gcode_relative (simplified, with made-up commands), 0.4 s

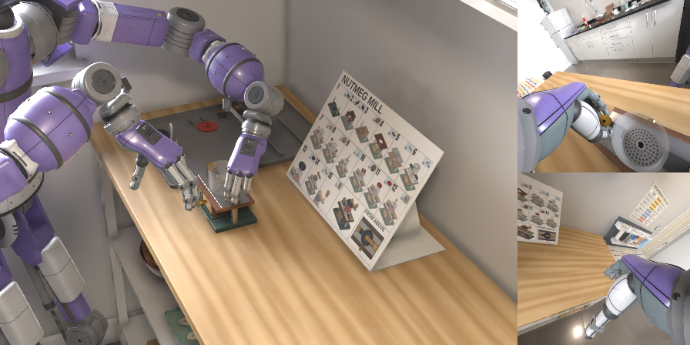R 457 -154 316, 0 0 -100, 100 0 0, 96, tips 15 -12 123, 21 106 124, 4 106 125, -13 107 122. L 443 191 90, -16 -2 -99, -14 99 0, 20, tips 16 -30 124, 24 -65 125, 6 -66 125, -10 -40 63. Base. Camera 1050 -1220 1120, -31 79 -54, 93 36 0

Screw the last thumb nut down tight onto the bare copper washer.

T2 G91 G1 X-0.1 Y-0.9 Z-1.0 A0.0 B0.0 C-49.8 S4.8
T2 M100 (thumb) -0.4 -3.5 -0.4
T2 M100 (index) -0.2 0.9 0.5
T2 M100 (middle) 0.1 1.3 0.2
T2 M100 (ring) 0.0 -1.1 -4.8
